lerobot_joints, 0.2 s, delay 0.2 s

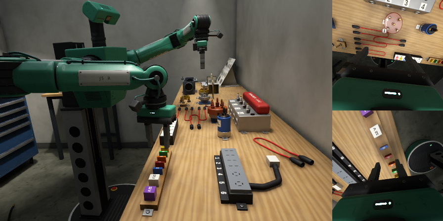R joints -9 94 5 113 91 -85 -54, 444 -527 102, 0 -1 -100, -97 23 0, 44. L joints 109 18 -89 85 -72 98 -111, 589 18 296, 0 0 -100, 0 -100 0, 110. Torso joints 622. Base. Camera 580 -1149 377, -16 95 -26, 99 15 -7
{"right_j1.pos": -9.1, "right_j2.pos": 93.6, "right_j3.pos": 5.2, "right_j4.pos": 112.6, "right_j5.pos": 91.3, "right_j6.pos": -85.2, "right_j7.pos": -53.6, "right_grip.pos": 40, "left_j1.pos": 109.2, "left_j2.pos": 18.0, "left_j3.pos": -89.2, "left_j4.pos": 85.4, "left_j5.pos": -72.3, "left_j6.pos": 98.0, "left_j7.pos": -111.2, "left_grip.pos": 100, "t1.pos": 621.7, "forward.pos": 0.0, "left.pos": 0.0, "turn_left.pos": 0.0}

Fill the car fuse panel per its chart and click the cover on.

{"right_j1.pos": -14.4, "right_j2.pos": 94.6, "right_j3.pos": 4.9, "right_j4.pos": 112.5, "right_j5.pos": 89.9, "right_j6.pos": -79.4, "right_j7.pos": -67.0, "right_grip.pos": 40, "left_j1.pos": 109.2, "left_j2.pos": 18.0, "left_j3.pos": -89.2, "left_j4.pos": 85.5, "left_j5.pos": -72.3, "left_j6.pos": 98.0, "left_j7.pos": -111.1, "left_grip.pos": 100, "t1.pos": 621.7, "forward.pos": 0.2, "left.pos": 0.0, "turn_left.pos": 0.0}
